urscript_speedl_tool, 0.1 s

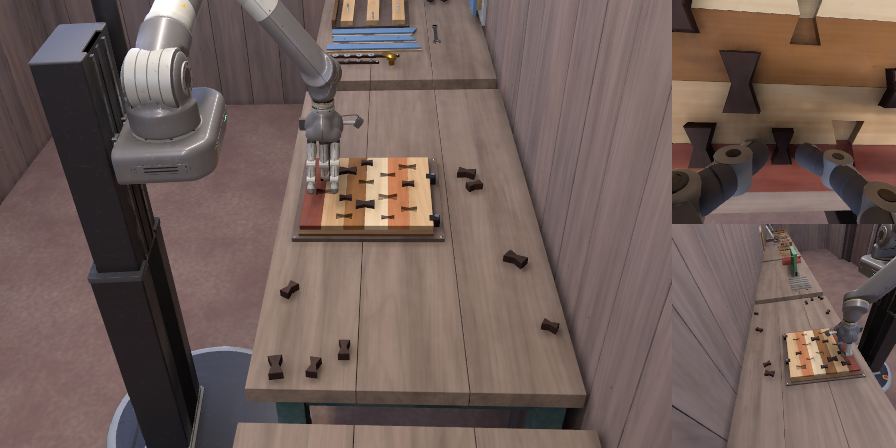R -71 1016 1598, -1 100 -8, -6 -8 -100, 21, tips 0 -25 176, 30 122 159, 0 20 178, -30 120 161. Base. Camera 1077, -3 60 80, 100 4 0

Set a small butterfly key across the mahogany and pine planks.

speedl(in_tool([-0.001, 0.027, -0.064, 0.00, 0.00, 0.00]), a=5)
rq_move(219)
set_thumb([0.000, 0.017, -0.001])
set_index([0.000, 0.000, 0.000])
set_middle([0.000, 0.000, 0.000])
set_ring([0.000, 0.013, -0.011])
set_base([0.000, 0.000, 0.00])
